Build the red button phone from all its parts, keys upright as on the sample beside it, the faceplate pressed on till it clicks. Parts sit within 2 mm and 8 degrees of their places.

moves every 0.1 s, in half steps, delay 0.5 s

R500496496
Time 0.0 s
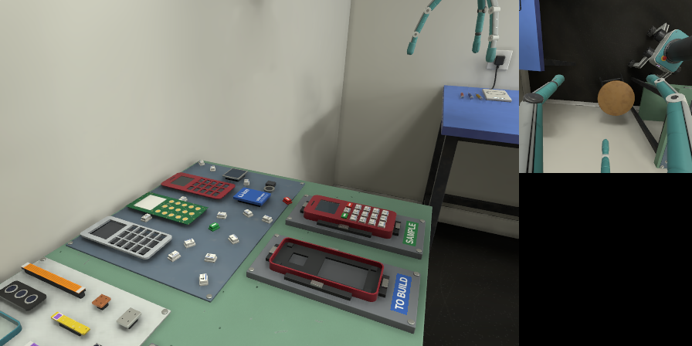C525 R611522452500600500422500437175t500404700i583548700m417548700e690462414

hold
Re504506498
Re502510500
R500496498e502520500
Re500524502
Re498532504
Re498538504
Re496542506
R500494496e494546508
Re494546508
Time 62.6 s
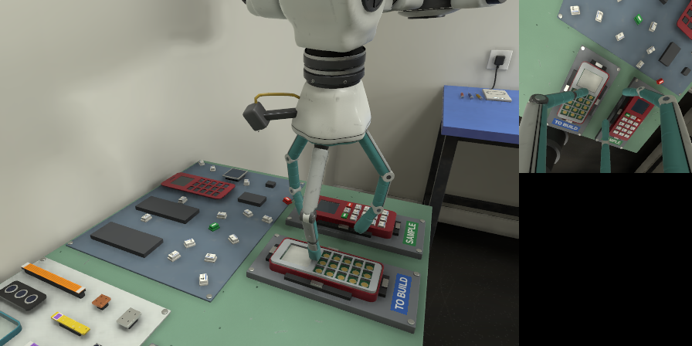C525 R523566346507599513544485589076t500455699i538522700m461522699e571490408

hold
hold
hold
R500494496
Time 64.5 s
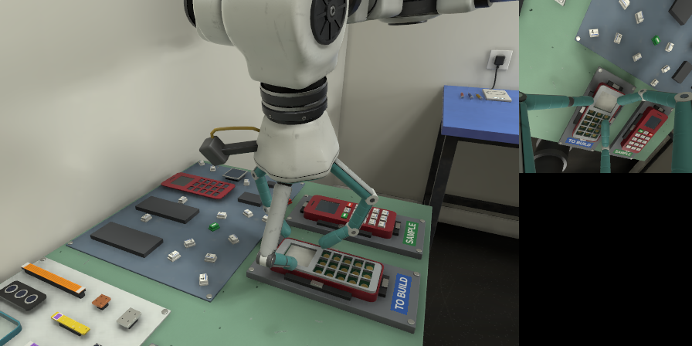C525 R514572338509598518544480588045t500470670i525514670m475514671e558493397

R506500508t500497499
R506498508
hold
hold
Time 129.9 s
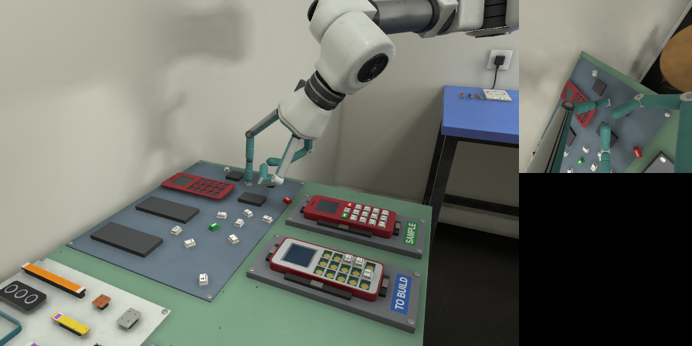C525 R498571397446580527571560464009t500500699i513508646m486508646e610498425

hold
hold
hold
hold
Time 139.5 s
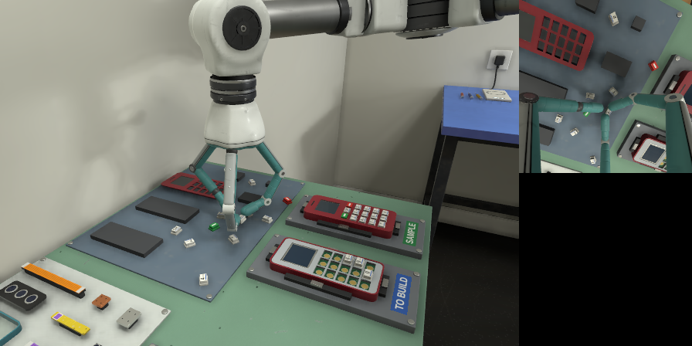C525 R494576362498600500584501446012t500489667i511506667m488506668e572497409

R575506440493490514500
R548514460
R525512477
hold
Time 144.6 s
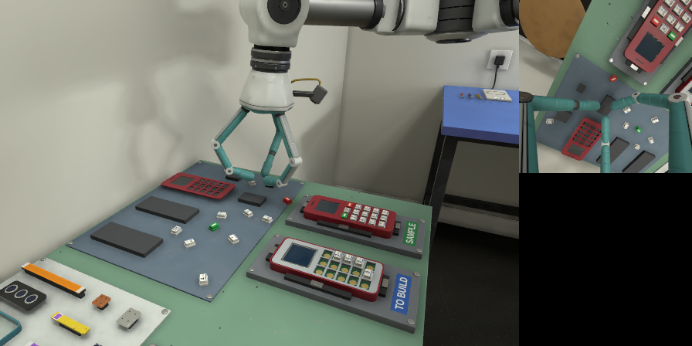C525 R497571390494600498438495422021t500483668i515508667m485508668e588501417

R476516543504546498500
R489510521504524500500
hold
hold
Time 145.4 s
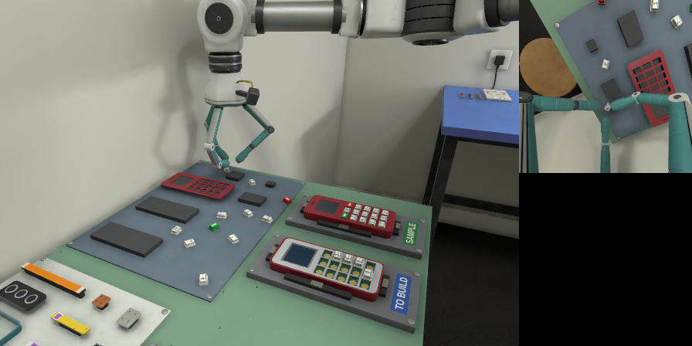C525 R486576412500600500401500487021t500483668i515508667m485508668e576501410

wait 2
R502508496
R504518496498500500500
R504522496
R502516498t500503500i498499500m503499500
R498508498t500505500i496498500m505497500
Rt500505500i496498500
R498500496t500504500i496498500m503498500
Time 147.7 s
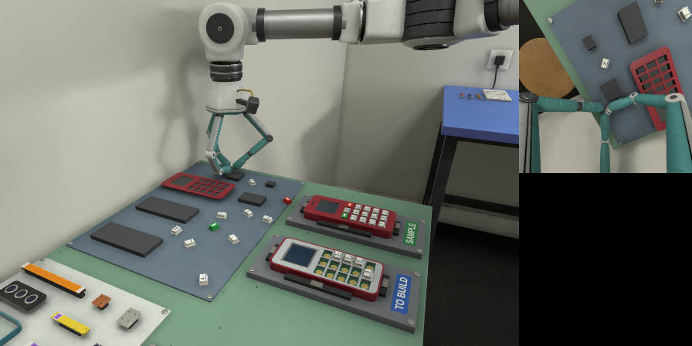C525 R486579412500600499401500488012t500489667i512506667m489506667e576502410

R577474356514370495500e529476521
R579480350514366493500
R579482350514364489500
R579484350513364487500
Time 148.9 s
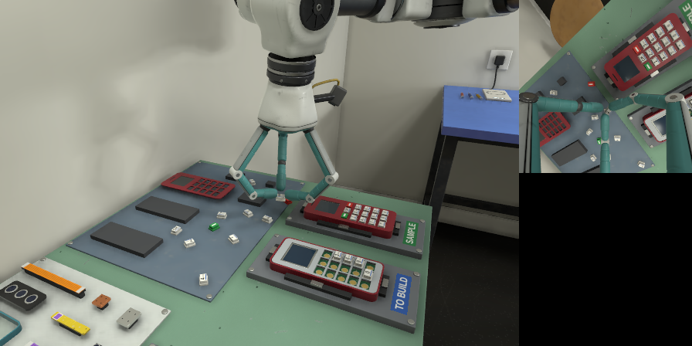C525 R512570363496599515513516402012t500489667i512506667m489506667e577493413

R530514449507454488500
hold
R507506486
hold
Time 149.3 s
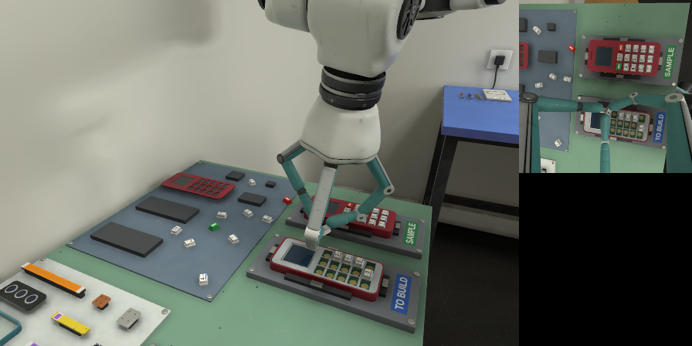C525 R523570342494598521574519435012t500489667i512506667m489506667e565489403

hold
hold
hold
hold
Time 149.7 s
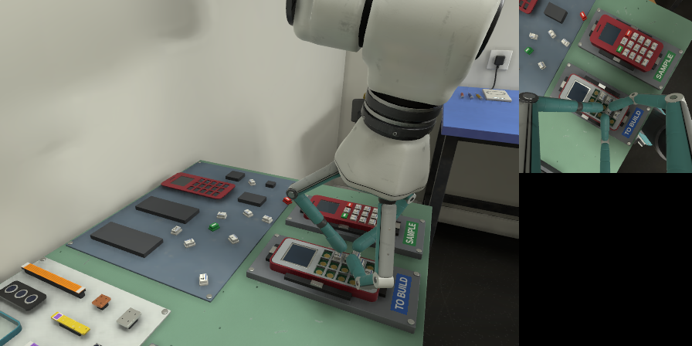C525 R528572334494597524589516457012t500489667i512506667m489506667e560489399

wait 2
R498506498506498498500
R498514496510496496500
R498518496510496496500
R498514496
R500508496504498498500
R502504496
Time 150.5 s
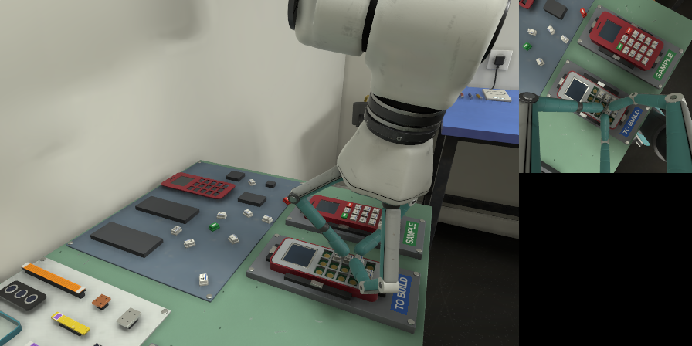C525 R528572333495597524589515458012t500489667i512506667m489506667e560489399

R502502492500500500500
R502500492496500502500
R502500494492500502500
R502502496490500504500
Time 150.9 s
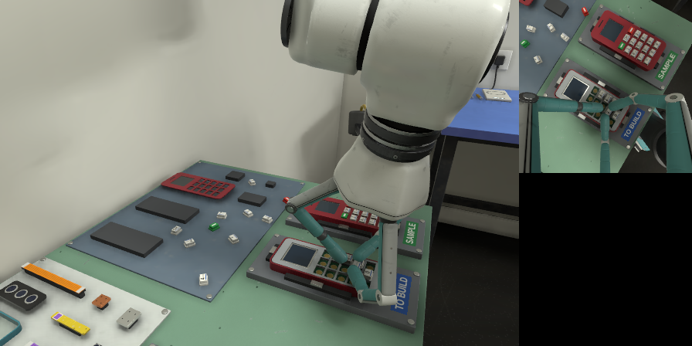C525 R528574333496596528590515460012t500489667i512506667m489506667e557489396

hold
hold
Rt500498500i499501499m500501500
Rt500496501i501502500m498502501
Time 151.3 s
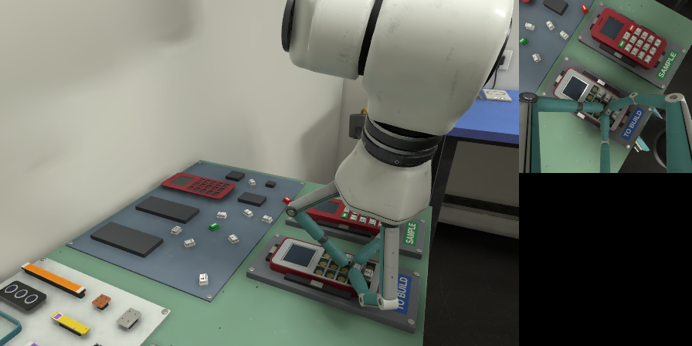C525 R528575333496596527590515460012t500489667i512506667m489505667e558490396

R500498498t500495501i502502500m496503501
Ri502502500m496503501
Rm496503501
Rm497503502
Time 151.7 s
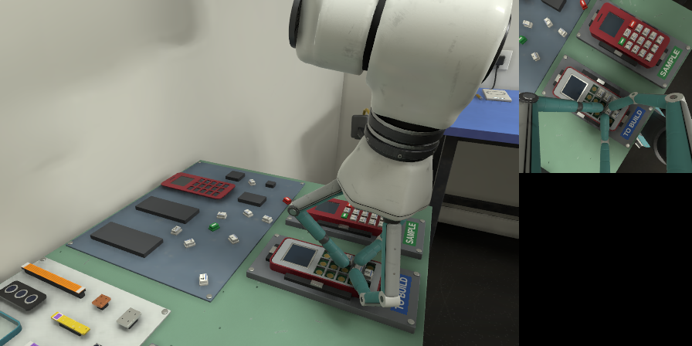C525 R528575332494597524590515460012t500488667i512506667m489505666e559491398

hold
hold
Rm497502502
hold
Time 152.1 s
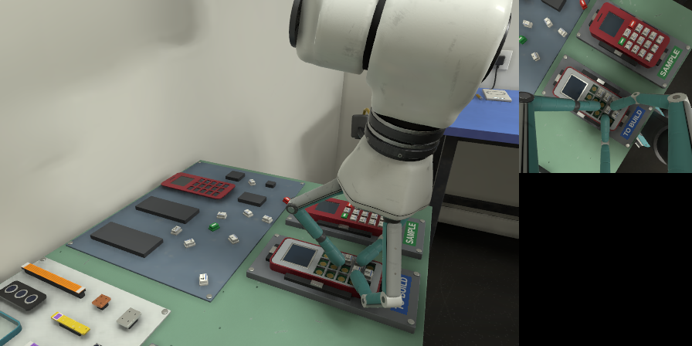C525 R528575332494597524590515460020t500483668i514509667m486508666e560491398

hold
hold
hold
hold
Rm498502503
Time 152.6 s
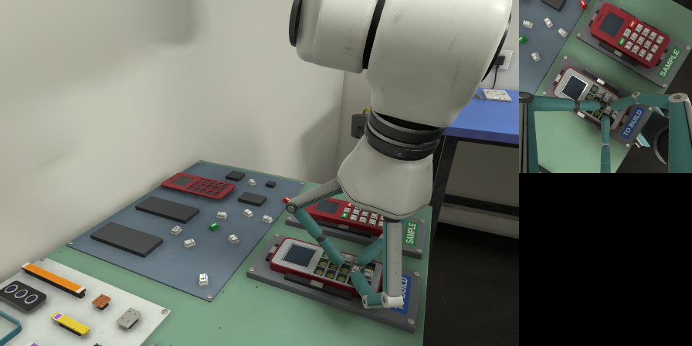C525 R528575332494597524590515460021t500483668i514509667m485509667e560490398

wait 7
Rm497502502
hold
hold
Rm497501503
hold
hold
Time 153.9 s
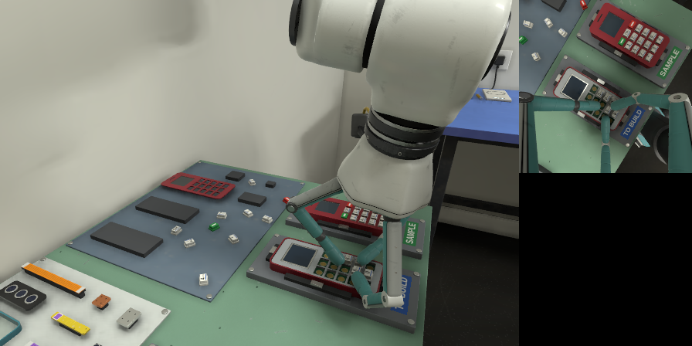C525 R528575332494597524590515459021t500483668i514509667m485509667e560490398

R500496498
R498488500502498500500
R490480508500490498500m497502502
R481476521498478494500
R460476548493450486500m501499498
R439480573489422480500m503499498
R424486594485400479500
R417494602483388479500
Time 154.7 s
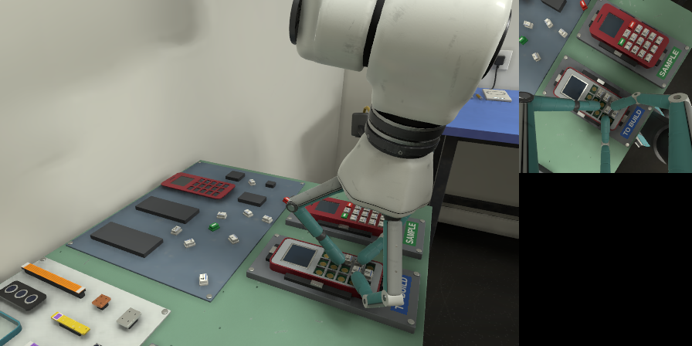C525 R528574333494597524590515460022t500483668i514509667m483509670e560490399

R415504606481384481500
R417512604481382485500
R424518592483392489500
R438522577486406493500
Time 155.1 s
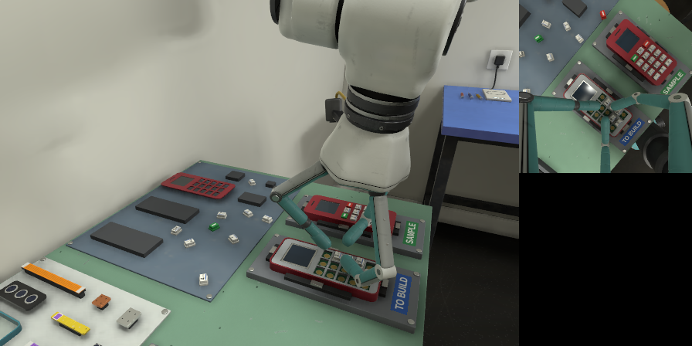C525 R522571340496598519599507485021t500483668i514509667m484509668e567486405

R456522552490432496500
R473522531492456498500
R489516515
hold
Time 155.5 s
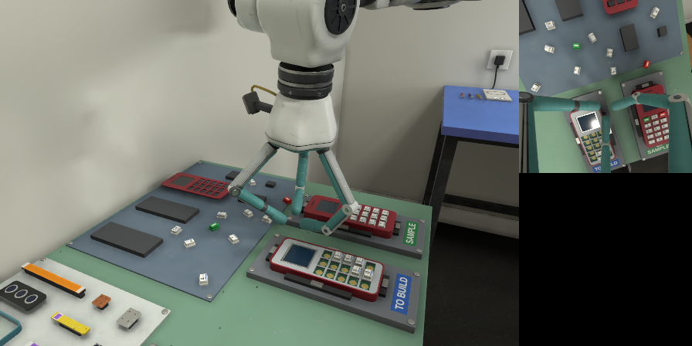C525 R510572355499600507590498544021t500483668i514509667m485509668e575488411

R498502500
hold
hold
hold
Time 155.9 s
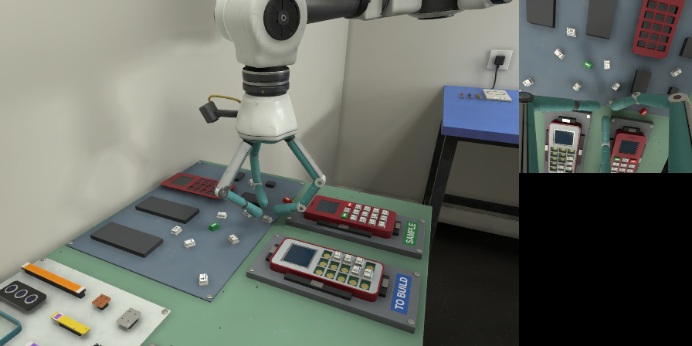C525 R503576364500600500568500574021t500483668i514509667m485509668e576491412

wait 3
R500508496
R500518496502498500500
R500520496
R500516496t500503500i498498500m503498499
R502508498t500505500i496497500m505497499
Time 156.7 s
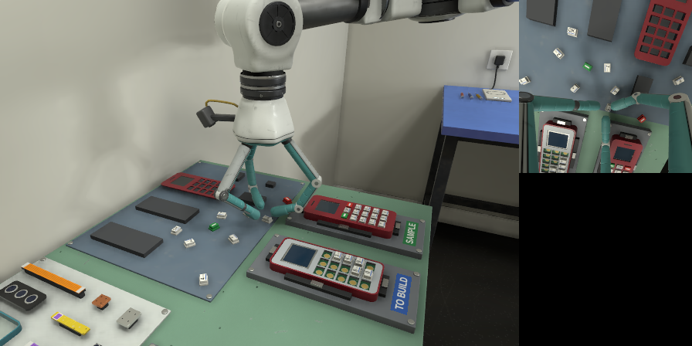C525 R502576364500600499567500574021t500483668i514509667m485509668e576492412

Rt500505500
Rt500501500i499500500m500499500
Rt500501499i498500499m501499499
hold
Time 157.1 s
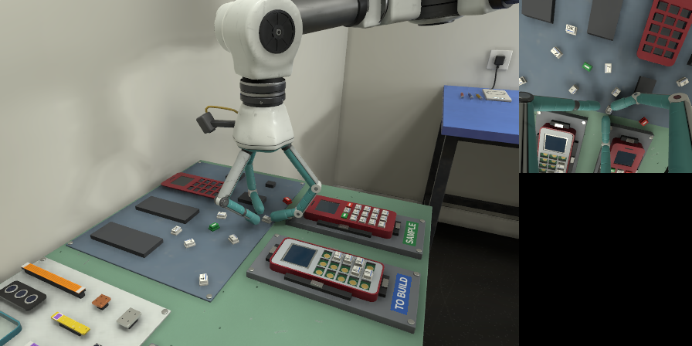C525 R502579364500600500566500575020t500484668i514508667m486509668e576493412

Rt500502499i498499499m503499499
hold
hold
R500492498
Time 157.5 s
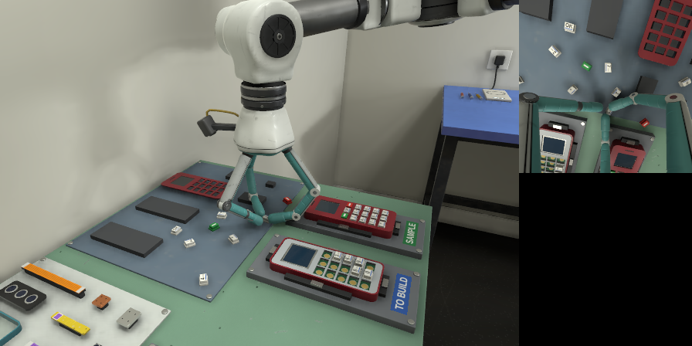C525 R503580364500600500566500575012t500489667i511506667m488506667e576493412

R502484496500502502500
R506476490502510502500
R515470479504522502500
R532464454510552504500
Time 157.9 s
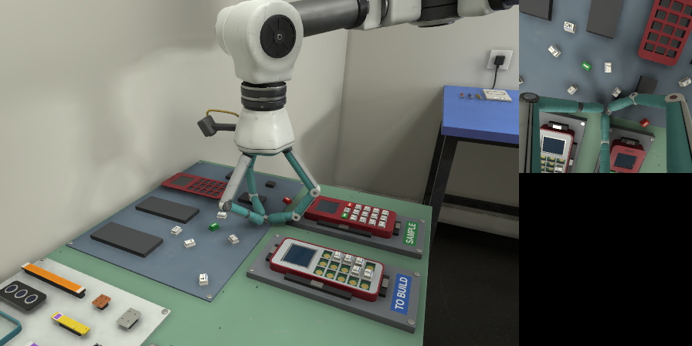C525 R503580364500600500566500575011t500490667i512506667m489506667e576493412

R549460430514580507500
R564462411517604511500
R571468401519614515500
R575478398517620519500
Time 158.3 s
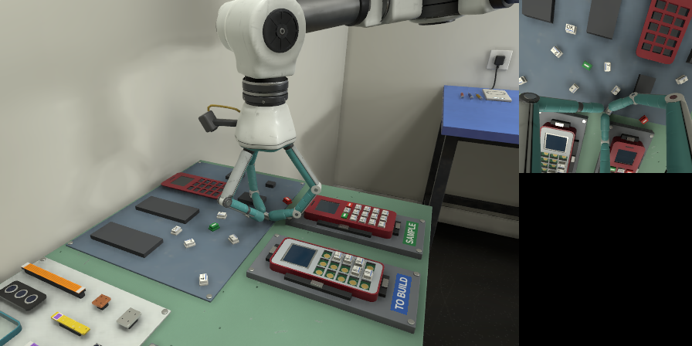C525 R503577363499600501569500572011t500490666i512506667m489506667e577492412

R573486398517618521500
R566496407515608521500e440498449
R554504423513594521500
R539510444509568516500
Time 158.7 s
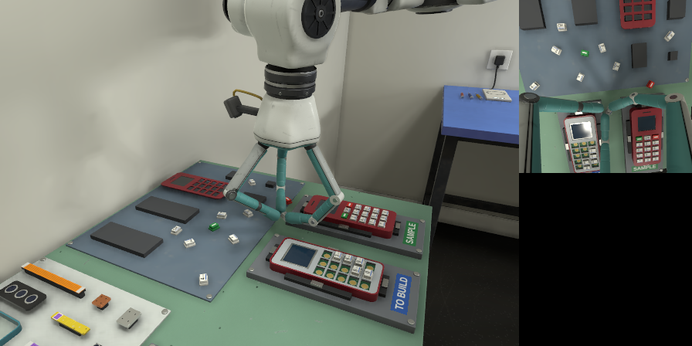C525 R513571350496599511597501526011t500490666i512506667m489506667e573487410

R524514465505544512500
R513512481
hold
R502502496
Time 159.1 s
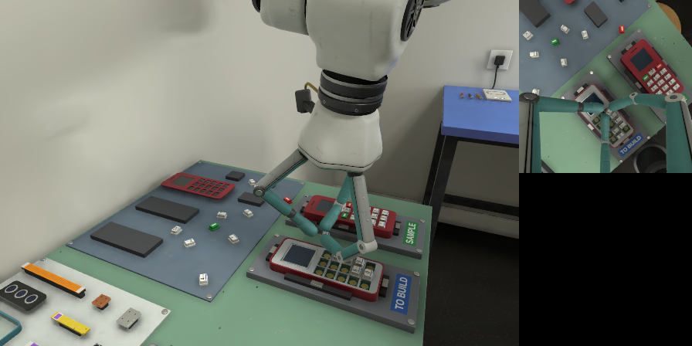C525 R523570338494597522595512471011t500490666i512506667m489506667e564486402

hold
hold
hold
hold
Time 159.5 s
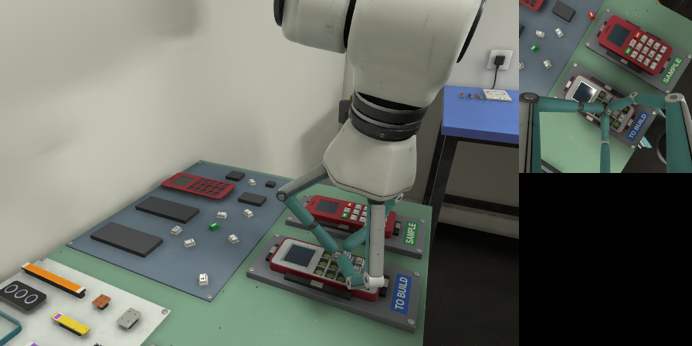C525 R525572335494597524590516459011t500490666i512506667m489506667e560488399

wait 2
R498506498502502500500
R498512498502504498500
R498514496
R498512496
hold
R502504494
R502502492498500502500
R504500492496500502500
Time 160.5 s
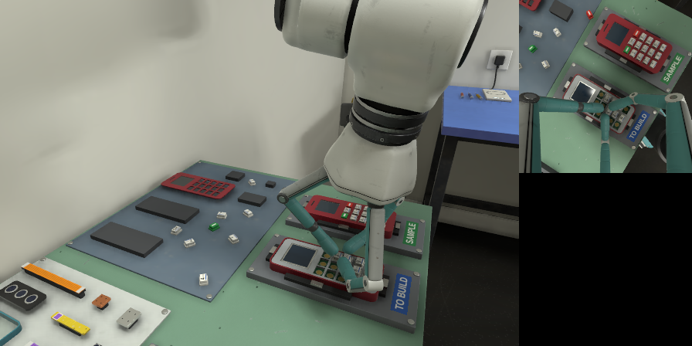C525 R525574335495597525589516458011t500490666i512506667m489506667e560489399

R502500494494500504500
R502500496492500504500
R500502498
hold
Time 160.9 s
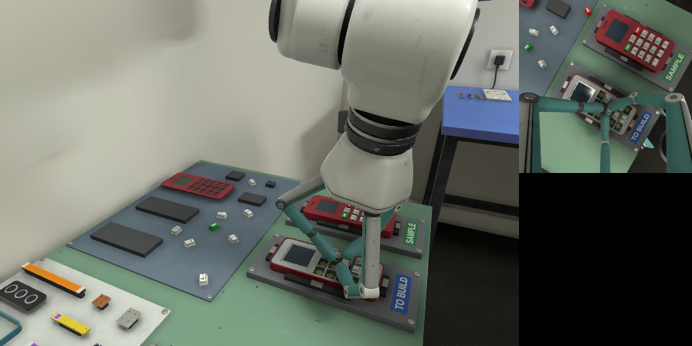C525 R525575334495597525589516457011t500490666i512506667m489506667e560490398

Rt500498500i498501499m501501499
Rt500495501i501502500m498502500
Rt500494501i502503500m497503500
Rt500495501i503502501m496502501
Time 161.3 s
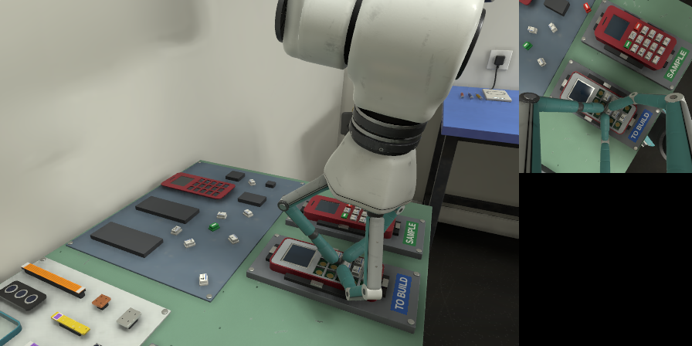C525 R525575334493597522589516457011t500490666i512505667m489505667e561490400

Ri502501500m497502501
Rt500499500m497502501
hold
hold
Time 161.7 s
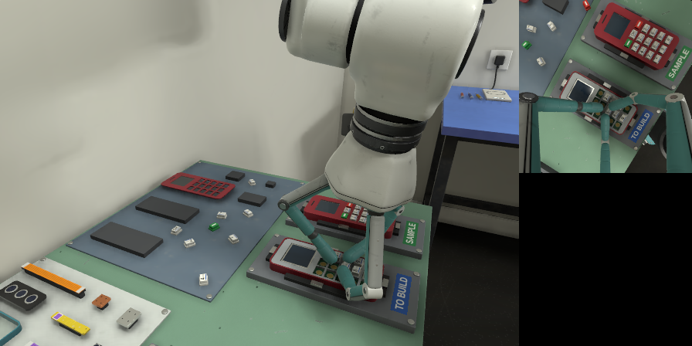C525 R525575334492598520589516457014t500486667i512507667m488507667e562491400

hold
Rm498501502
hold
hold
Rm499501502
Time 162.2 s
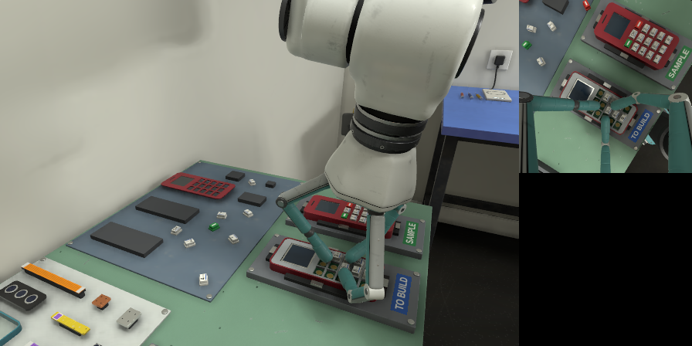C525 R525575334492598520589516457021t500483668i515508667m485508667e562491400

hold
hold
hold
hold
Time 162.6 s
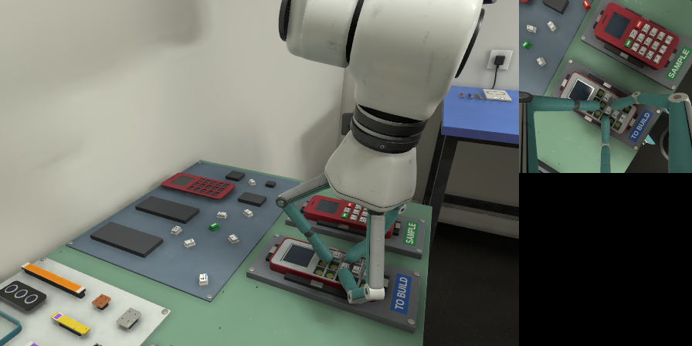C525 R525575334492598520589516457021t500483668i515508667m485509667e562491401

hold
hold
hold
hold
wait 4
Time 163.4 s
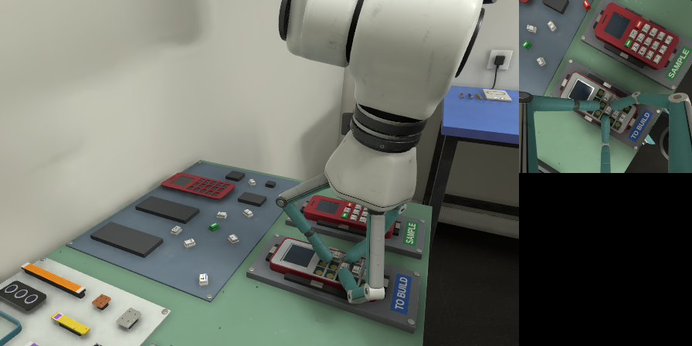C525 R525575334492598520589516457021t500483668i515508667m485509667e562491401

hold
hold
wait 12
Rm498501502
hold
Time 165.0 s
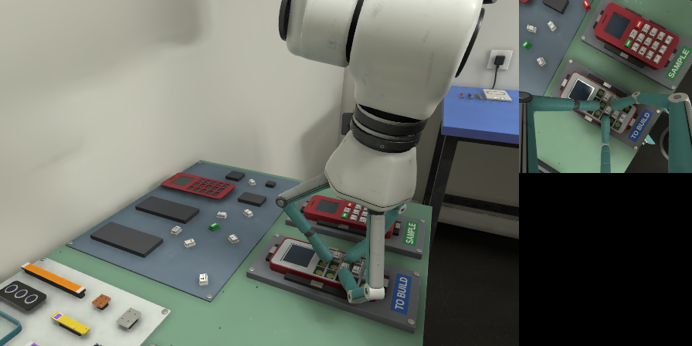C525 R525575334492598520589516457021t500483668i515508667m485509667e562491401

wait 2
R500498498
R500494498
R500486498500500500500m499501502
R498480506498508502500
R495476518494522504500m501500499
R488478545490556506500m501499498
R481480571484588509500
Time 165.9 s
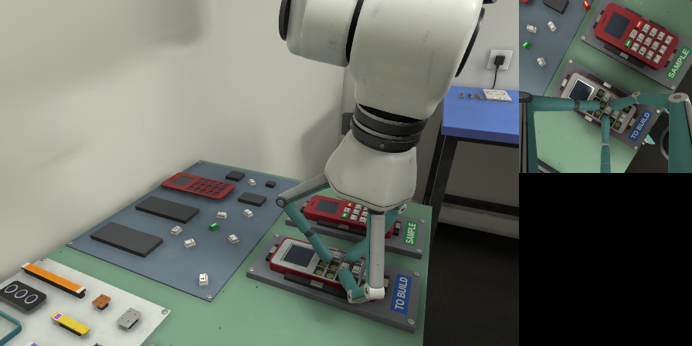C525 R525575334492598520589516457022t500483668i515508667m485509668e562490401

R476486591480612511500
R477490601478624511500
R477496603480628509500e589526558
R477500605480630507500
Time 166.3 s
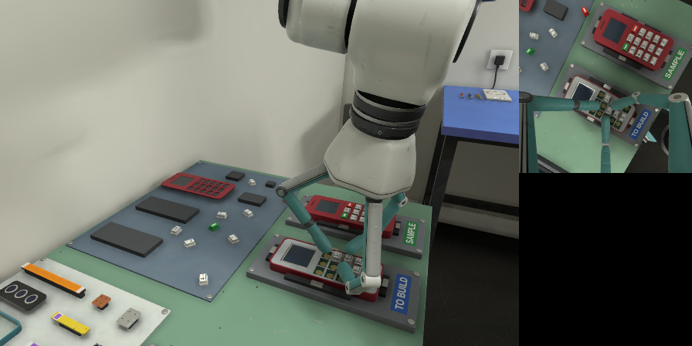C525 R524572336493598519584516448022t500483668i515508667m485509668e565490403

R475504605482632503500
R475506603484632501500
R475510603486632497500
R477514601488628495500
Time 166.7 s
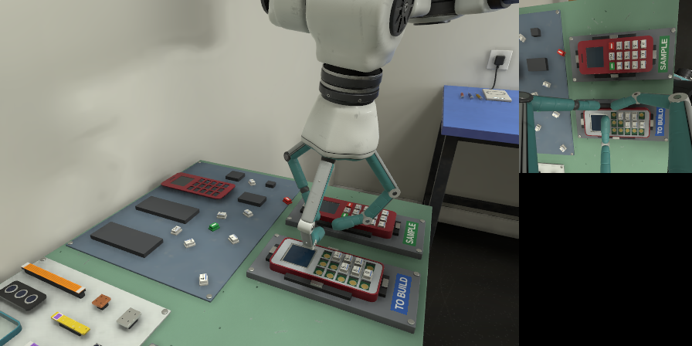C525 R521570350497599511536511408021t500483668i515508667m485508668e578494412

R480518589490618494500
R484520575492602494500
R488520549494574494500
R491518528496546496500
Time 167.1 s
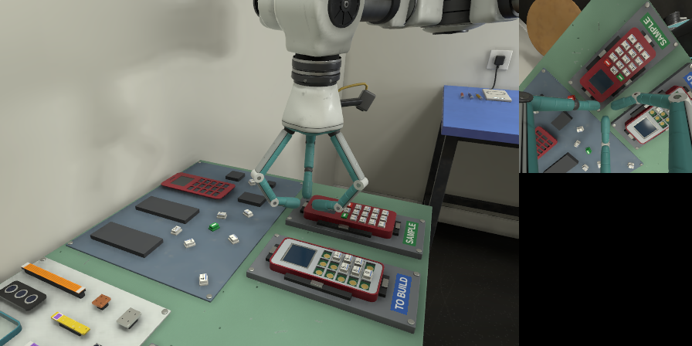C525 R517571366501600502468502405021t500483668i515508667m485508668e588498418

R495512512
hold
R500500500502504500500
hold
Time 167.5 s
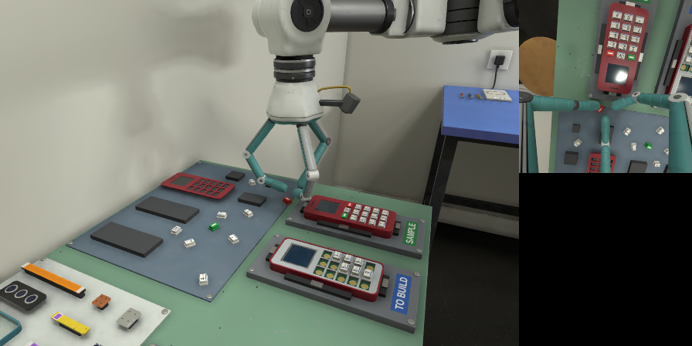C525 R515574379503600495421500439021t500483668i515508667m485508668e593502419

hold
hold
hold
hold
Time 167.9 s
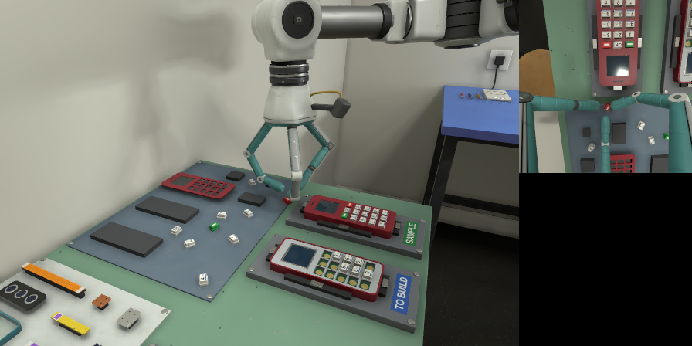C525 R514576380504600494415500447021t500483668i515508667m485508668e594503419

hold
R502508498500498500500
R502518498
R504522500
R502516500t500503500i498499500m502499500
R500508498t500505500i496498500m504498500
R498504496t500505500i496498500m504498500
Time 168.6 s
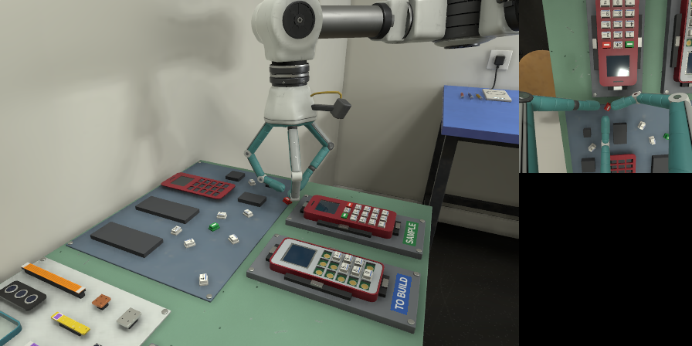C525 R515577380504600494415500447021t500483668i515508667m485508668e594503419

Rt500504500i496498500m504498500
Rt500501499i498499499m502499499
hold
hold
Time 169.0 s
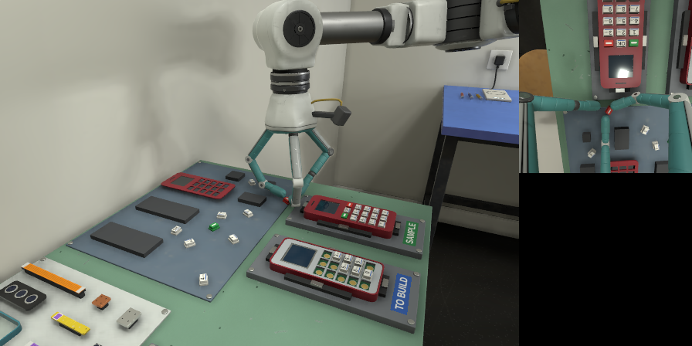C525 R515579381504600494416500446017t500486668i513507667m487508667e594505419

hold
R500490498
R500484496500498500500
R502476490498490502500
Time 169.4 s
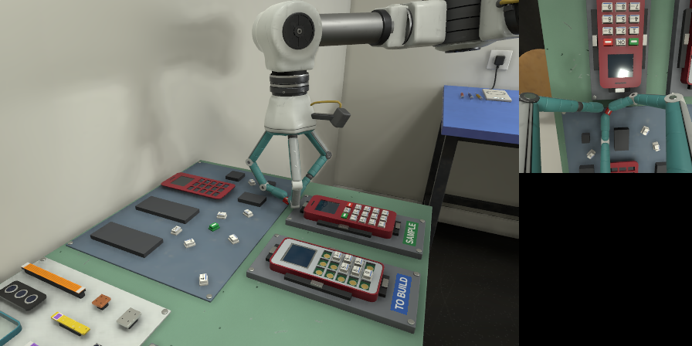C525 R515580380504600494416500446012t500489667i511506667m488506668e594505419

R503472482498476504500
R506468462498444510500
R509466439499412516500e506482508
R512468421499386522500
R514472413499376524500
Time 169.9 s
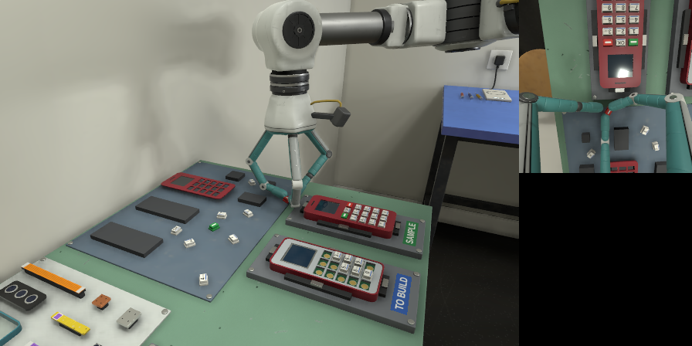C525 R515579380504600494416500446012t500489667i511506667m488506668e594504419

R516478409503372524500
R516480407505370526500
R514484405509370526500
R514488407511370525500
